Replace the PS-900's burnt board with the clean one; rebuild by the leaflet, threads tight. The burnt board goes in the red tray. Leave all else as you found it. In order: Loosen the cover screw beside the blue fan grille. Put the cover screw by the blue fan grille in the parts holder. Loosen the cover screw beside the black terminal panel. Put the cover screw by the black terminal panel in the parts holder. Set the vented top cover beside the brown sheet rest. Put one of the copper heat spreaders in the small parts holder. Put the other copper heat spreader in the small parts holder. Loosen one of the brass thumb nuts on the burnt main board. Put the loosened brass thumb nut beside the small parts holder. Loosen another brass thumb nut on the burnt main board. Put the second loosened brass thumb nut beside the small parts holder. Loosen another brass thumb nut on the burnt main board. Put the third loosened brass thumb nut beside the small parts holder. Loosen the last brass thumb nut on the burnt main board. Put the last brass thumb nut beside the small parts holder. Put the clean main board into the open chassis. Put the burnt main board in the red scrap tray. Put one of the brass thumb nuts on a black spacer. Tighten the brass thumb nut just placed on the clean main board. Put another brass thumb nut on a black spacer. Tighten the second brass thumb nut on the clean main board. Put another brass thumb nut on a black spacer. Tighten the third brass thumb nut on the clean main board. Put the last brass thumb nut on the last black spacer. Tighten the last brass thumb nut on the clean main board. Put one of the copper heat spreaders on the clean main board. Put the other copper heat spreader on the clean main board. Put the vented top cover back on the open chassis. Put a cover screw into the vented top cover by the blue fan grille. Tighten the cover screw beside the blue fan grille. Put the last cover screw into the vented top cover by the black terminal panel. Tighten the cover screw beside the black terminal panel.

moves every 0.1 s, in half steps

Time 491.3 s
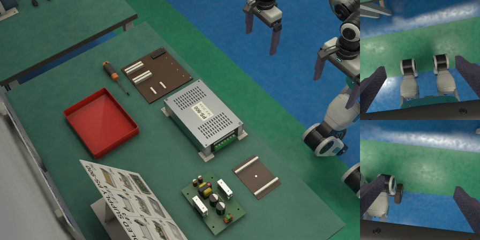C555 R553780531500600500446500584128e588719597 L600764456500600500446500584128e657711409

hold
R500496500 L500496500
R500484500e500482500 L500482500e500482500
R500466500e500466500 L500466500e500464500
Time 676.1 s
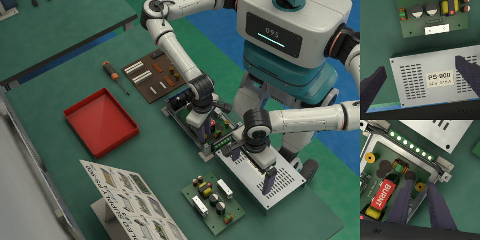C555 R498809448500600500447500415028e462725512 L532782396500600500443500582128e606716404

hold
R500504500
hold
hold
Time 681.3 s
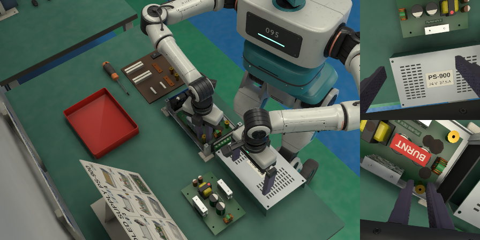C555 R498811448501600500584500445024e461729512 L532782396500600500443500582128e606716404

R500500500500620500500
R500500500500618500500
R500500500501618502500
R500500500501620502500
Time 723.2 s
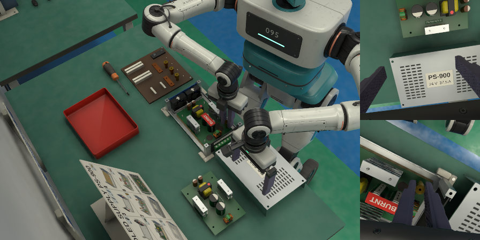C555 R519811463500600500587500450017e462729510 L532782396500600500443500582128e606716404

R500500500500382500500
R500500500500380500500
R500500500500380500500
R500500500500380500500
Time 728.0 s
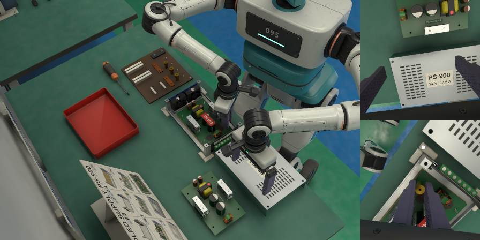C555 R519811463500600500457500410017e463726510 L532782396500600500443500582128e606716404

hold
hold
R500500500500450500500
R500500500500400500500
R500500500500382500500e498504501
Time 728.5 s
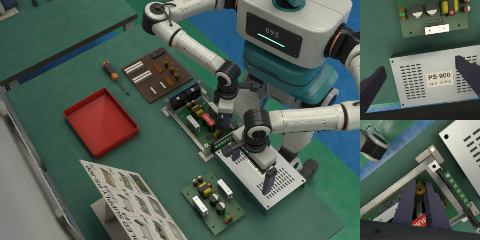C555 R519811463500600500493500400017e463727510 L532782396500600500443500582128e606716404

R500500500500382500500
R500500500500382500500
R500500500500380500500
R500500500500380500500
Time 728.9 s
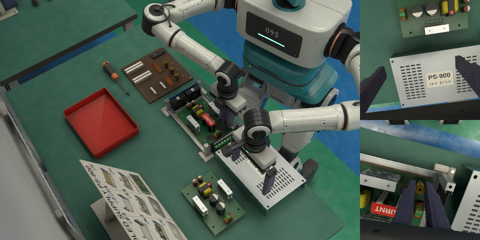C555 R519811463500600500573500432017e462728510 L532782396500600500443500582128e606716404

R500500500500382500500
R500500500500382500500e500500500
R500500500501380502500
R498500501500380500500
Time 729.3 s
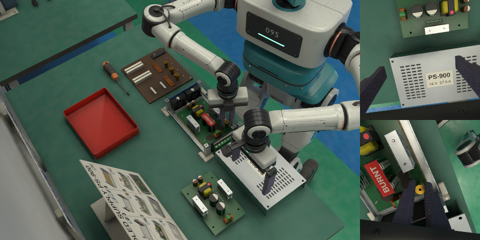C555 R519811463500600500599500515017e462729510 L532782396500600500443500582128e606716404

R498500501500380500500
R498500501500380500500
R498500501500382500500
R498500501498382501500e502502499
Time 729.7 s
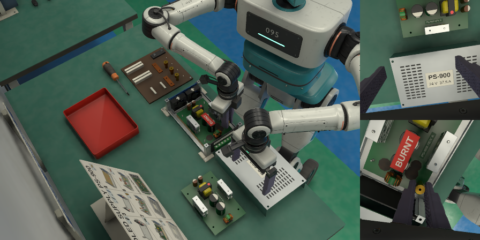C555 R519811463500600500550500587017e462731510 L532782396500600500443500582128e606716403

R498500501498380501500
R498500501500380500500
R498500501500382500500
R498502501500382500500e500500500
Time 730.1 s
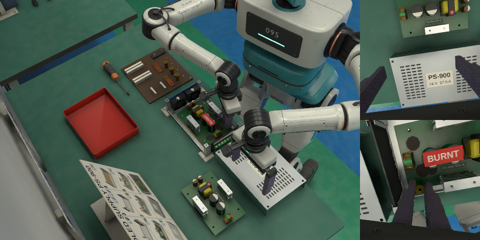C555 R519811463500600500463500593017e462732511 L532782396500600500443500582128e606716404

R498502501500380500500
R498502501498380501500
R500502500498380501500
R500502500500380500500
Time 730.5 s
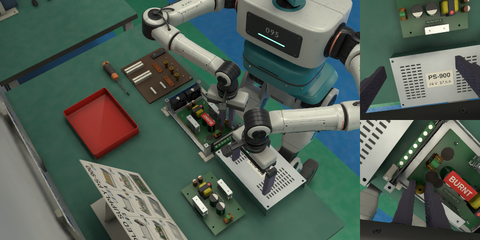C555 R519811463500600500404500528017e461733511 L532782396500600500443500582128e606716404

R500502500500382500500
R500502500500382500500
R500502500500396500510e500498500
R500502500500480500507
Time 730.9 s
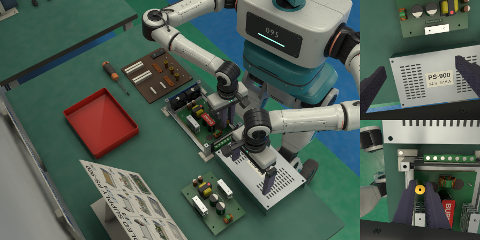C555 R519811463500600500415500447017e461734511 L532782396500600500443500582128e606716403

R500502500500570500500
R499500498500612500500
R500500500500620500500
R502500499500620500500e500494500
